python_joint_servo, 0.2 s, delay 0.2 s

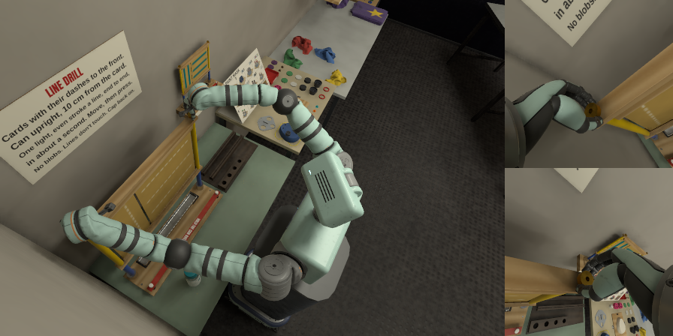R joints 121 35 -110 58 125 -89 99, 616 -126 623, -1 1 -100, 87 -50 -1, 21, tips 13 24 104, 20 57 105, 6 58 104. L joints 73 30 30 65 49 -136 38, 584 433 623, -1 0 -100, -98 -18 1, 22, tips 14 -22 104, 20 -57 105, 6 -57 105. Torso joints 449. Base. Camera 65 466 1481, 21 -51 -84, -85 -52 10
right.servo_j([2.110, 0.605, -1.921, 1.010, 2.178, -1.546, 1.735])
right.gripper.move(0.021)
right.move_thumb(0.013, 0.024, 0.104)
right.move_index(0.020, 0.057, 0.105)
right.move_middle(0.006, 0.058, 0.104)
left.servo_j([1.283, 0.520, 0.530, 1.136, 0.851, -2.382, 0.661])
left.gripper.move(0.022)
left.move_thumb(0.014, -0.022, 0.104)
left.move_index(0.020, -0.057, 0.105)
left.move_middle(0.006, -0.057, 0.105)
torso.move(0.449)
base.move(0.000, 0.000, 0.000)

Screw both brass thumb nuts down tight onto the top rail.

right.servo_j([2.112, 0.466, -1.995, 0.820, 2.324, -1.760, 2.001])
right.gripper.move(0.006)
right.move_thumb(0.015, 0.038, 0.100)
right.move_index(0.019, 0.051, 0.104)
right.move_middle(0.005, 0.053, 0.103)
left.servo_j([1.314, 0.561, 0.588, 1.036, 1.014, -2.408, 0.421])
left.gripper.move(0.006)
left.move_thumb(0.012, -0.037, 0.100)
left.move_index(0.019, -0.051, 0.104)
left.move_middle(0.005, -0.050, 0.103)
